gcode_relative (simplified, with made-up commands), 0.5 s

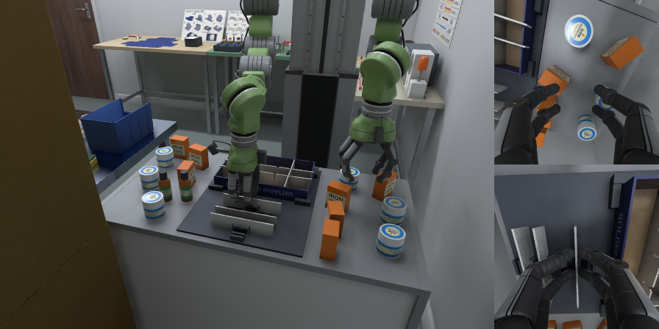R 578 -102 39, 0 0 -100, -100 0 0, 4, tips 18 -10 147, 18 11 147, -18 11 147, -18 -10 147. L 501 173 109, 0 0 -100, -27 96 0, 52, tips 18 34 146, 18 -34 146, -18 -34 146, -18 34 147. Base. Camera 1230 110 522, -83 -26 -50, -30 96 -1

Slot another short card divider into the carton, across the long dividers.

T1 G91 G1 X0.1 Y0.2 Z1.5 A0.0 B0.0 C0.0 S0.0
T1 M100 (thumb) 0.0 15.3 -8.3
T1 M100 (index) 0.0 -21.1 -11.6
T1 M100 (middle) 0.0 -21.1 -11.8
T1 M100 (ring) 0.0 20.6 -10.9
T2 G91 G1 X0.0 Y0.0 Z0.0 A0.0 B0.0 C0.0 S52.0
